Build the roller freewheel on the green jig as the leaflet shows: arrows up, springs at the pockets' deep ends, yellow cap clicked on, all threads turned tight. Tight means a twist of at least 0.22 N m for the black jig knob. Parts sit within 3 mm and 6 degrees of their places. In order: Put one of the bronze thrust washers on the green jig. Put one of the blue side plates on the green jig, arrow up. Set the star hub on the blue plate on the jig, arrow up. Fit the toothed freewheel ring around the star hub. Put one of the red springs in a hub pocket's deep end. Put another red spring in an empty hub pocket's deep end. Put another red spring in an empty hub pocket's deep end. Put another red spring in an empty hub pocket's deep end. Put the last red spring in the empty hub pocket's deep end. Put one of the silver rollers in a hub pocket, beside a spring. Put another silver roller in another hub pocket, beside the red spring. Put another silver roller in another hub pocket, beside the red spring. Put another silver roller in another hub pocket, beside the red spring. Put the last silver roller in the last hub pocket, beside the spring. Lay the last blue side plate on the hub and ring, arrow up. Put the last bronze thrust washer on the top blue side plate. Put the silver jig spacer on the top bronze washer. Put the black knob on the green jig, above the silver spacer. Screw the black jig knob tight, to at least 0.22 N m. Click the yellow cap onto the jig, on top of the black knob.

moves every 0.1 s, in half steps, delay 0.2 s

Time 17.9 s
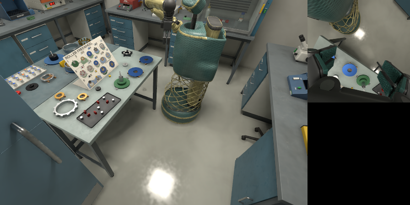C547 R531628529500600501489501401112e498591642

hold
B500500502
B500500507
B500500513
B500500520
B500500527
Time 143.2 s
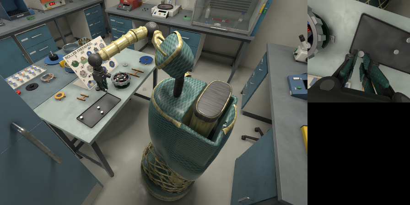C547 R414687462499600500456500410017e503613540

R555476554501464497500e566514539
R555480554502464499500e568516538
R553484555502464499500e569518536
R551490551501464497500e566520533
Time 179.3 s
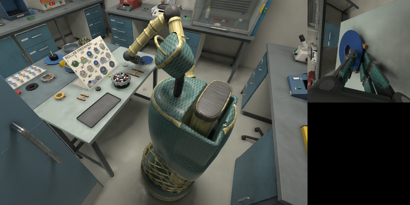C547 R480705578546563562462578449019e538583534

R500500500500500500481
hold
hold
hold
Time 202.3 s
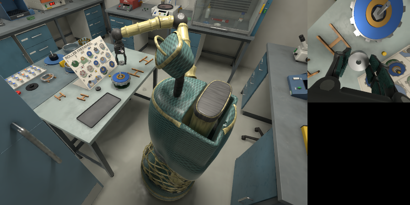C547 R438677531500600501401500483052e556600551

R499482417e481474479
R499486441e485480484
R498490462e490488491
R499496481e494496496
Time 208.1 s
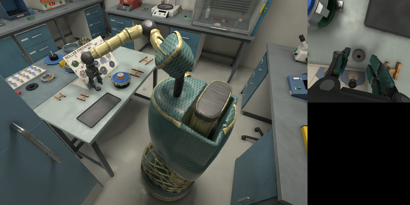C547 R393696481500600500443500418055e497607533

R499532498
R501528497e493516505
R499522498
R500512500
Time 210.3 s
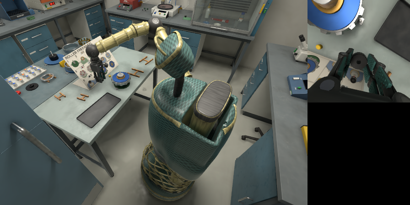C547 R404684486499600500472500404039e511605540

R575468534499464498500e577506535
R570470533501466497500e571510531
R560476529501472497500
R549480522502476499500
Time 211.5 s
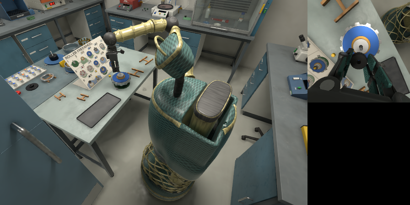C547 R432671499500600500519500402039e541607552

hold
R499500498
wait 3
R516500503
R532502505e530510512
R534504506
R526508505
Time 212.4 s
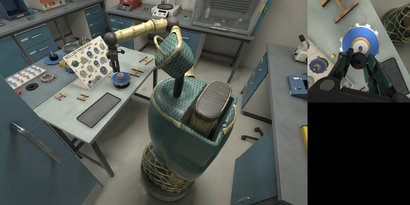C547 R434672500500600500519500402039e542607553

R511514502
R502516499
R500524500
R500530500
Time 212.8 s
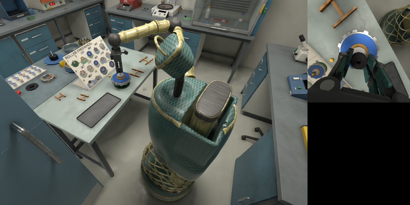C547 R439674501500600500519500402039e547609555

R500526500
R499518498e496512506
hold
hold
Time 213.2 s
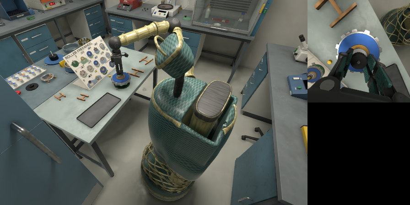C547 R439679501500600500519500402039e546611555

hold
R502502499500540500500
R502502499500582500500e504474488
R502502499500596500500
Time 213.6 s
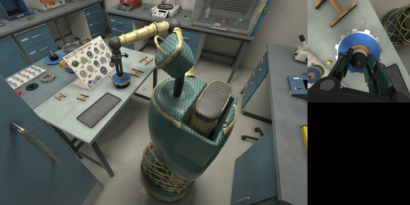C547 R439680501500600500516500401039e546612556

R502502499500598500500e504468481
R501502497500598500500
R501502497498598501500e505466479
R501502497498600501500e503466480
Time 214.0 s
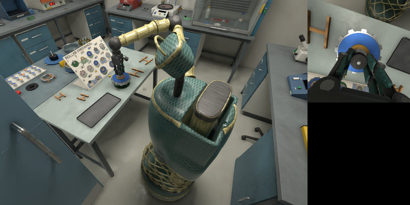C547 R439680501500600500447500415039e547605553

R501502497498600501500
R501502497498600501500e505462474
R501502497498598501500
R501502497498598501500e504462471
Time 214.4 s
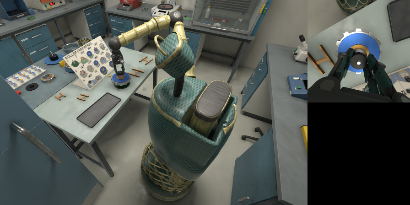C547 R439680501500600501404500473039e547597547

R501502497498598501500e504462471
R501502497498600501500e502458467
R501502497498594501500
R501502497498560501500e502474476
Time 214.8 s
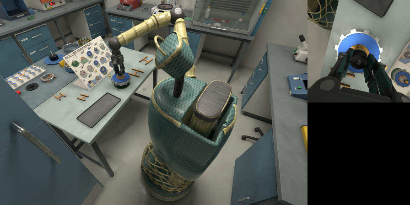C547 R439680501500600500410500544039e547588541

hold
hold
hold
R501502497500500500510
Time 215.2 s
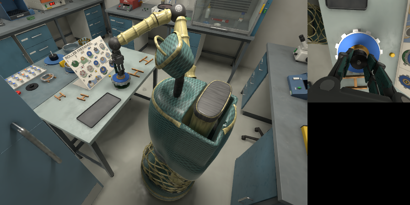C547 R439680501500600500431500572039e547582535

hold
hold
hold
R500498500500476500500
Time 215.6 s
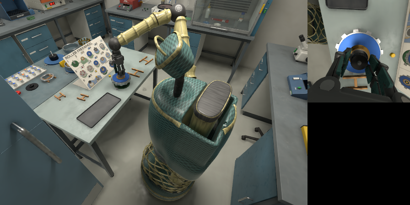C547 R439680501500600500431500572050e547582535

R500500500500434500500e503534531
R500500500500404500500e502550544
R501502502500394500500e501552542
R500500500500394500500e499548537
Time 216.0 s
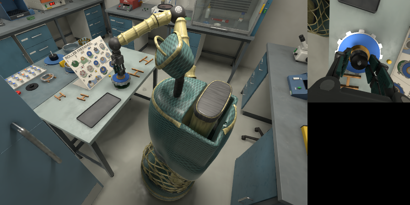C547 R439680500500600500411500546049e548585538

R499500498500394500500e498546535
R499500498500394500500e497544531
R500500500500394500500
R500500500503394501500e497540525
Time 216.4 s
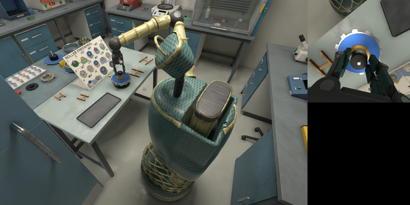C547 R439680501500600500405500468049e548596547

R499500498503394501500
R500500500500394500500e496540523
R500500500500394500500e495540521
R500500500502394499500e493538520
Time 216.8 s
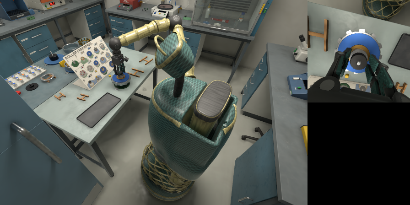C547 R439680501500600500457500410049e547605552

R500500500502394499500
R500500500502394499500e495532515
R499500498500394500500
R499502498500394500500e492534514
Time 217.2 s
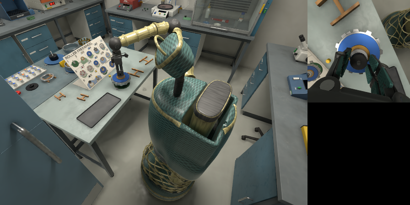C547 R439680501500600500535500406049e546612556

R500500500502394499500
R500500500502394499500e494532513
R499498498500396500500
R500500500500394500500e493530511
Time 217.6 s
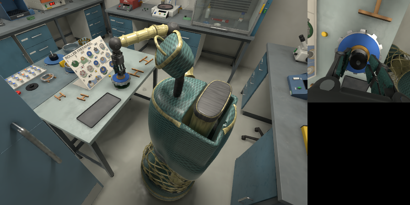C547 R439680501500600500592500460049e545619559

R500500500502394499500
R500502500502394499500e493528509
R499500498500394500500
R500500500500394500500e495530508
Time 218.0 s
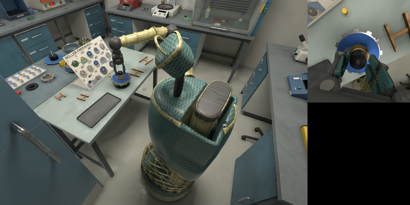C547 R439680501500600500593500537049e543625561

R500498500502394499500
R499500498502394499500e492526507
R499500498500394500500
R500500500500418500500e496522506
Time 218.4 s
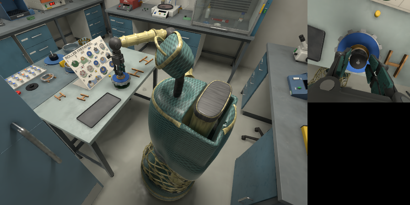C547 R439680501500600500537500593049e542631563

R500498500500460500500
R499498498500490500500
hold
hold
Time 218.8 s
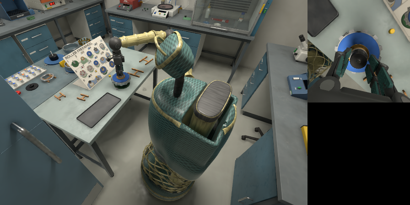C547 R439680501500600500490500600049e541635564

hold
R500500500500500500479
hold
hold
hold
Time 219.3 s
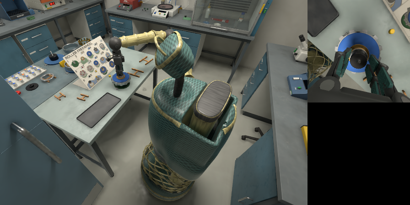C547 R439680500500600500490500600041e541635564

hold
hold
R500500500500524500500
R500500500500566500500e503486497
R500500500500594500500
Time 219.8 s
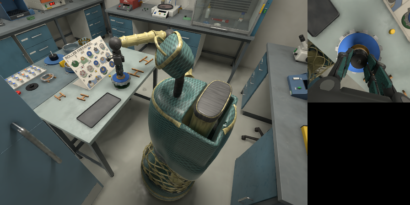C547 R439680500500600499492501600040e541635564

R501500502500604500500e506476493
R501500502500604500500
R501500502498604501500e508476493
R501500502498606501500
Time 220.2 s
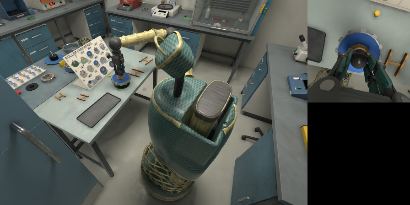C547 R439680500500600500557500582040e542631563

R501500502498606501500e508478493
R501500502498606501500
R501500502498604501500e511476494
R503500501499606503500
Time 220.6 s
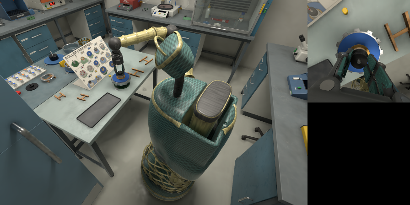C547 R439680500501600500600499509040e543624561

R503500501501606502500e510476492
R503500501500606500500
R503500501500604500500e508472488
R503502501500604500500
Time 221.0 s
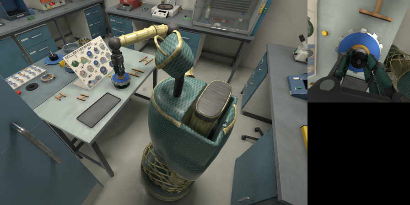C547 R439680500500600499577499436040e544618559

R504502500500604500500e508470486
R504502500500606500500
R504502499500608500500e507468485
R504502499500610500500
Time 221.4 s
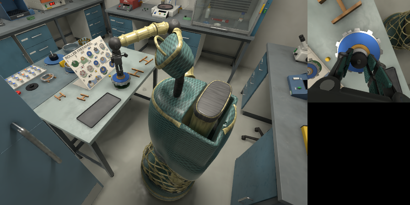C547 R439680501500600500520500402040e546613556

R504502499497608499500e506464481
R504502499497610499500e506464481
R503502497497610499500e505464479
R503502497498610501500e506462476
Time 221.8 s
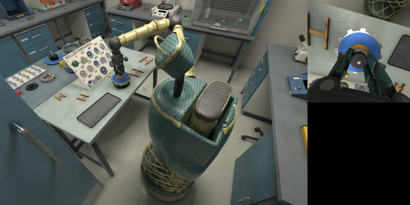C547 R439680501500600501442500418040e547605552

R503502497498610501500
R502502495496610501500e506458472
R502502495498610501500e506460470
R500502496498610501500
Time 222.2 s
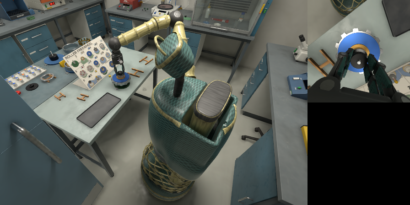C547 R439680501501600501401501487040e547596546

R500502496499610503500e503452463
R500502496499608503500
R500502496499578503500e501466470
R500502496500534500500
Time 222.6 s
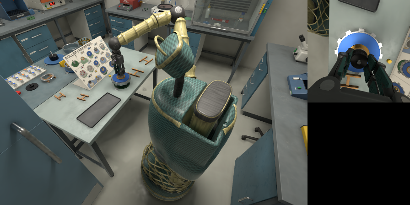C547 R439680501501600500422500563040e548586539

hold
hold
R499502496500500500510
R499502496500500500509
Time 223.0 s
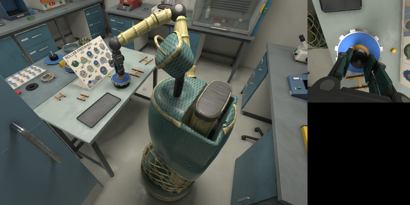C547 R439680501500600500440500580040e548582535

hold
hold
R502498499500488500500
R500498500501446502500e503526525
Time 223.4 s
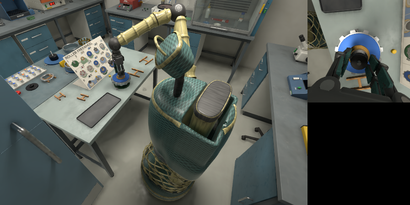C547 R439680501500600500440500580049e547582535

R500500500501408502500e503546542
R500502500500394500500e499552543
R500500500502392499500e498550539
R499500498502392499500
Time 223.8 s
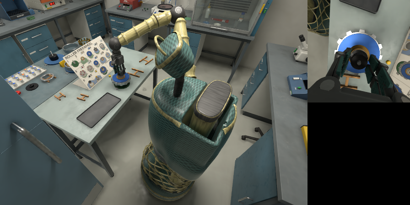C547 R439680501500600500410500544049e548587540

R500500500500392500500e498546533
R500500500500392500500e498550533
R501500502502390499500
R499500498502390499500e494540524
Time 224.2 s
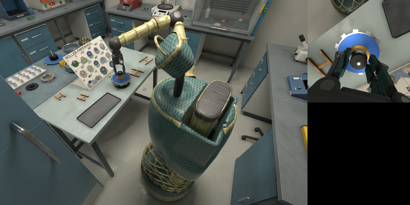C547 R439680501500600500410500455049e548600549

R499500498500392500500
R500502500500392500500e496542523
R500500500502392499500
R499500498502394499500e494536517
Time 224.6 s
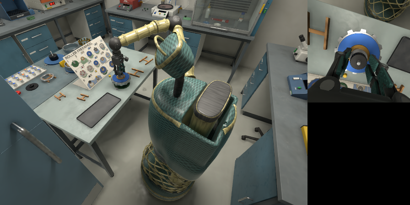C547 R439680501500600500472500404049e547608554

R499498498500396500500
R501500502500396500500e496534517
R500500500502398499500e493534515
R499502498502398499500
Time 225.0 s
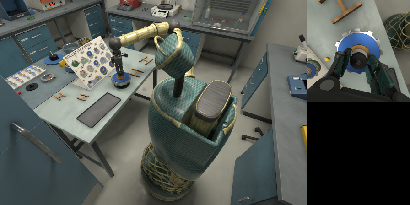C547 R439680501500600500549500413049e546615558

R499500498502396499500e493528511
R500498500500396500500
R500500500500398500500e496530512
R500500500500398500500
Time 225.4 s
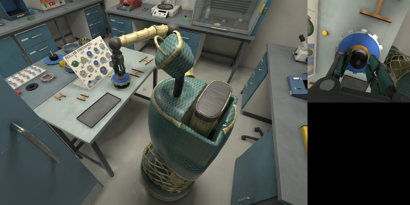C547 R439680500500600500593500463049e544620559

R500500500502398499500e493528509
R500500500502398499500
R499500498500396500500e493528509
R499500498500396500500
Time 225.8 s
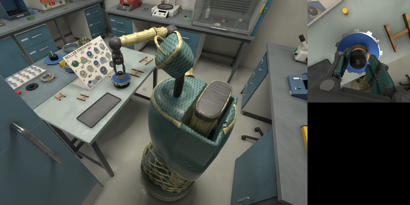C547 R439680501500600500592500539049e543626562

R500502500502396499500e495526508
R499500498502396499500
R499500498500398500500e494526507
R500500500500418500500
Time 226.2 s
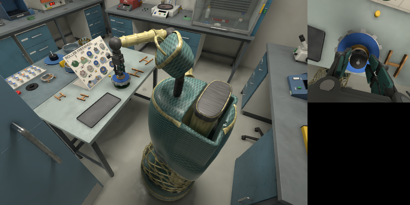C547 R439680501500600500538500593049e542632563

R500500500500458500500
hold
hold
R500500500500500500479
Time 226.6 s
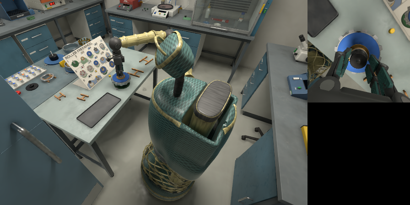C547 R439680501500600500491500600049e541635564

hold
hold
hold
R500500500502520499500
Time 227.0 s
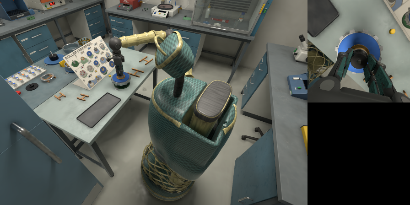C547 R439680500500600499491501600040e541635564

R500500500500562500500e503488497
R500500500500592500500
R501500502500602500500e506478493
R501500502500604500500e507480495
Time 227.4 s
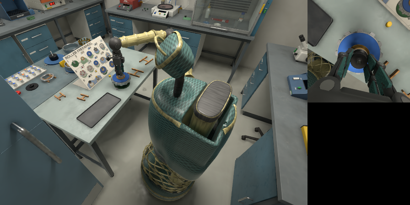C547 R439680500500600500529500596040e542632564

R501500502500606500500
R501500502500606500500e509476495
R501500502498606501500
R501500502498604501500e508478493
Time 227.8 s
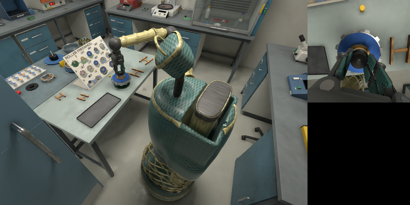C547 R439680500500600500583500556040e542628562

R501500502500604500500
R503500501500606500500e510474492
R503500501501606502500
R503500501500604500500e509472490
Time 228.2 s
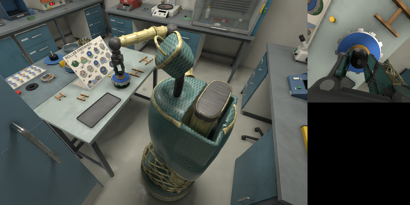C547 R439680500500600500598500481040e543623561

R503500501500604500500
R503500501500604500500e508472488
R504500500500604500500
R504500500500604500500e508470486
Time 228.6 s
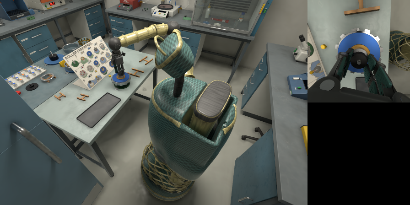C547 R439680500500600500548500412040e545615558

R504500499500606500500
R504500499500610500500e506466483
R504500499497610499500
R504500499497610499500e506464481
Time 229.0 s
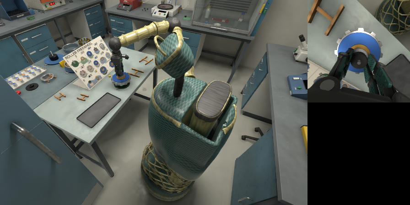C547 R439680501500600500481500402040e546610555

R503500497498610501500
R503500497498610501500e504462477
R503500497498610501500
R502500495498610501500e505460473
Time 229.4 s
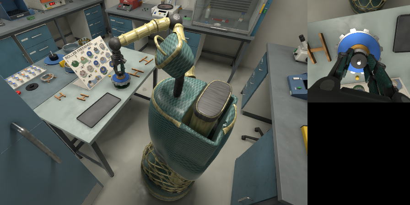C547 R439680501500600501410500456040e547600549

R500502496498610501500
R500502496498610501500e504456466
R500502496498608501500
R500502496498610501500e502450459
